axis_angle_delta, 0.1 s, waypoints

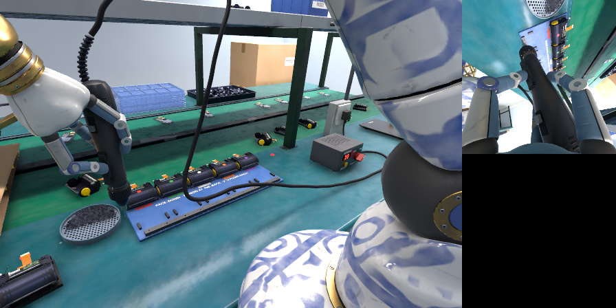R 449 207 219, 18 -52 -84, 60 -62 51, 35, tips 0 -30 146, 20 12 149, -22 9 149. Base. Camera 41 283 399, 69 -57 -44, -63 -78 3

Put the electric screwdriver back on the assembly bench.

position: -0.1 0.2 0.1; rotation: -0.48 0.43 -0.76 0.4; gripper: 1.9; thumb: 0.0 1.0 -0.3; index: -2.0 -1.2 -1.0; middle: 2.1 -0.8 -1.0
base: 0.1 0.0 0.0
